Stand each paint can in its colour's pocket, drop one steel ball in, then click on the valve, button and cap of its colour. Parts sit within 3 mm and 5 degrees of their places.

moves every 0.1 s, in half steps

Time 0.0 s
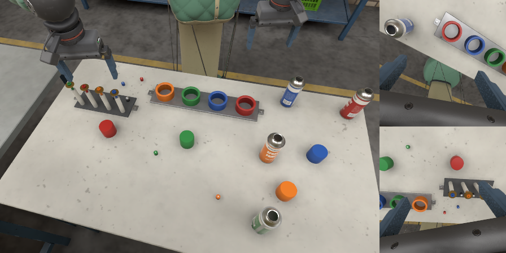C558 R431613360500600500400500494110e345577450 L556618395500600500400500494110e671582444

R501496502 L501498502
B501504498
B503515493
B505529486
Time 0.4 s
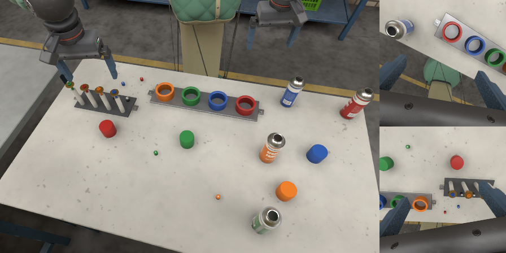C558 R431613361501600500400501496110e346577451 L556618394501600500400501496110e672582443

B508541480
B510550476
R508496502 B511556474
B511557473
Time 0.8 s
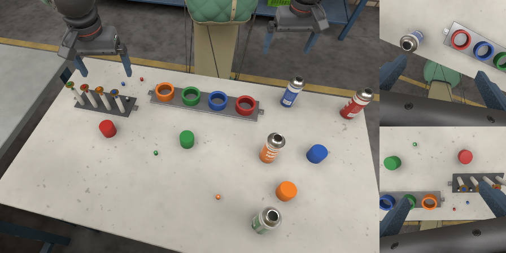C558 R442613363500600500400500502110e360577459 L569619388500600500400500502110e685583430

B510552475
B509545478
B506531486
B504518492
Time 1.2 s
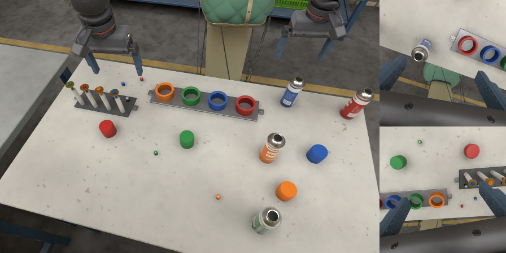C558 R448613365500600500400500508110e373578466 L576619383500600500400500508110e695582416

L495496505
hold
hold
hold
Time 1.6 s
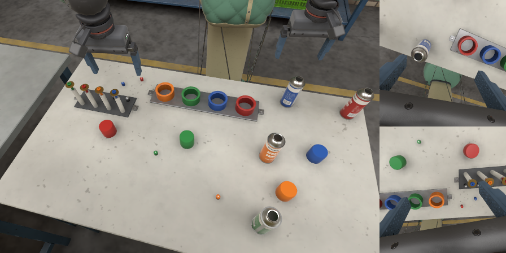C558 R447613365500600500400500508110e374578467 L575618383501600500400501508110e696582415

hold
R505496504 L508502502
R493498517 L512512508
R476500535496502501460 L519526515500500500470
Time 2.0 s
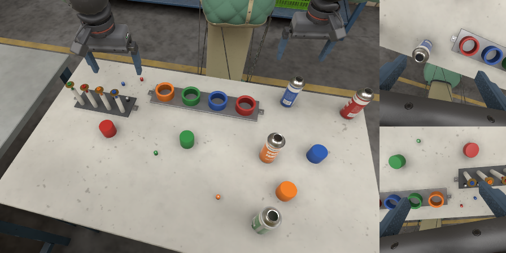C558 R447613367500600500400500508110e373578467 L577621383500600500400500508110e697583416

R456506561494504500460 L532548527
R441514579494506500460 L544570535
R436526588493506502460 L552582539e550548537
R437540586491506502460 L556586538e549546540
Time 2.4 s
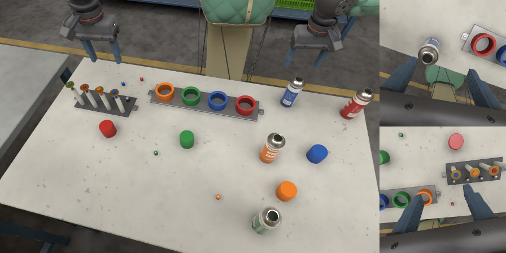C558 R434618383499600495401500512053e364584485 L585635390500600500400500508080e706590422

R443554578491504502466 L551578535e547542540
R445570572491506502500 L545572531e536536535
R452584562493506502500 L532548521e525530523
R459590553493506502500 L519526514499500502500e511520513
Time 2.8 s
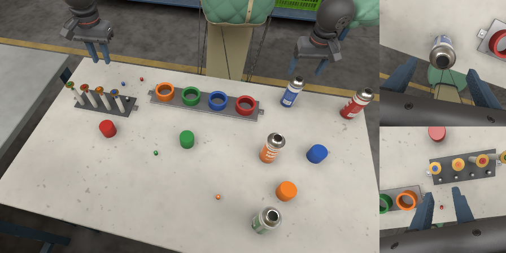C558 R423633396498599488401499516030e358594507 L593648395500600500400500508080e714597430

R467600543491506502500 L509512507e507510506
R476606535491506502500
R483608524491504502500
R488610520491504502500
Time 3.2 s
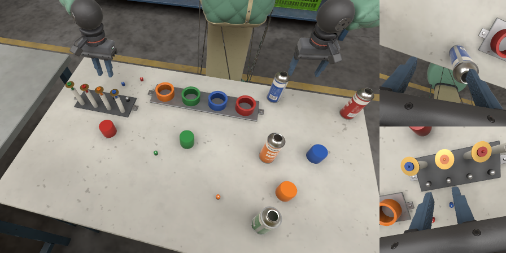C558 R418656402496598482402499520030e356602520 L594649396499600500400499508080e715598431

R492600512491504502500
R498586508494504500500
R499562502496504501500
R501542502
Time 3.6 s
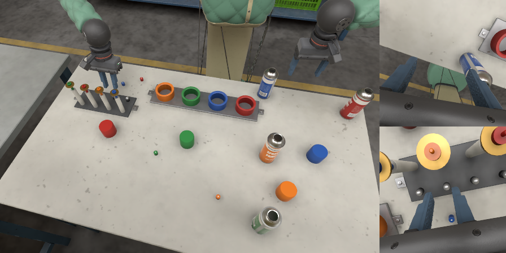C558 R417673404495598479403500523030e356605523 L594649396499600500400499508080e715598432

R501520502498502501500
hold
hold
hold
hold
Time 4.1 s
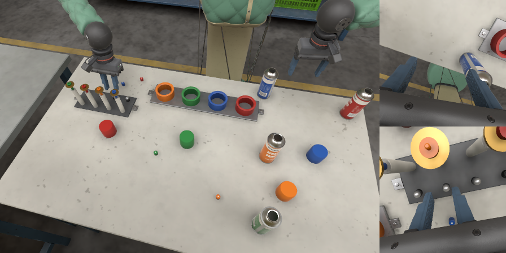C558 R417675404494597478403499523030e356605524 L594649396499600500400499508080e715598431

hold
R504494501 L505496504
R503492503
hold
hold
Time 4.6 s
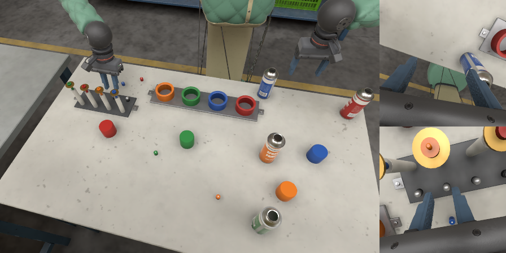C558 R417674404494597478403499523030e356605524 L594649396499600500400499508080e716598432

hold
L489498509
L472498517
L446498531
